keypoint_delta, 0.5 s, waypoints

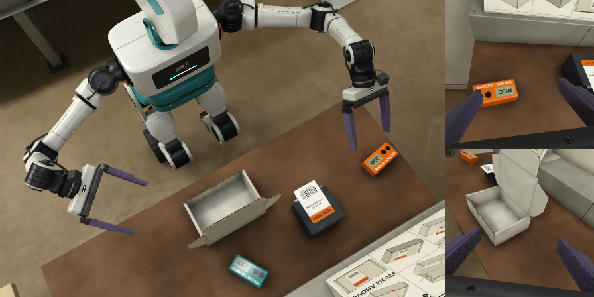R -304 1123 254, 80 57 -19, -23 0 -97, 128. L 383 1181 475, 21 69 -70, -83 -25 -49, 128. Base. Camera 1330, -5 93 35, 100 5 0

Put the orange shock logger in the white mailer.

R500499500500501501501501501 L494501501568542516549468559 B500500500
